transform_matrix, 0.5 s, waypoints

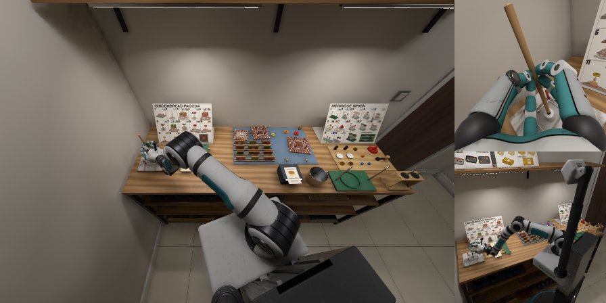R 767 431 1033, 86 52 0, 15 -26 -95, 8, tips 0 -5 146, 21 -3 146, 15 15 146, -4 8 147, -10 -2 147. Base. Camera 14 163 1761, 58 -22 -78, -35 -94 0
matrix: 0.495 0.154 0.855 0.767 -0.815 -0.258 0.519 0.431 0.300 -0.954 -0.002 1.033; gripper: 0.008; thumb: 0.000 -0.005 0.146; index: 0.021 -0.003 0.146; middle: 0.015 0.015 0.146; ring: -0.004 0.008 0.147; little: -0.010 -0.002 0.147
base: 0.000 0.000 0.000

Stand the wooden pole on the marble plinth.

matrix: 0.497 0.146 0.855 0.767 -0.816 -0.255 0.518 0.432 0.294 -0.956 -0.008 1.026; gripper: 0.000; thumb: 0.000 0.005 0.141; index: 0.007 -0.002 0.139; middle: 0.005 0.006 0.139; ring: 0.005 -0.006 0.137; little: 0.007 0.002 0.137
